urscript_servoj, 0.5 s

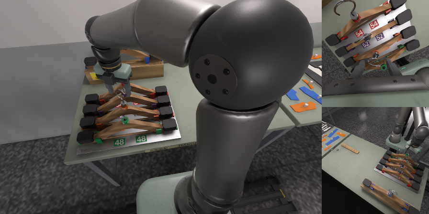R joints -23 8 9 103 -1 68 55, 414 231 228, 1 1 -100, -38 -92 -1, 62. Torso joints 422. Base. Camera 6 137 627, 61 -10 -79, -16 -99 0
servoj([-0.4074, 0.1312, 0.1590, 1.8059, -0.0172, 1.1920, 0.9615])
rq_move(112)
set_torso([0.422])
set_base([0.000, 0.000, 0.0000])

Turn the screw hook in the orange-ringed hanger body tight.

servoj([-0.3238, 0.1398, 0.2507, 1.7979, -0.0308, 1.2019, -0.1976])
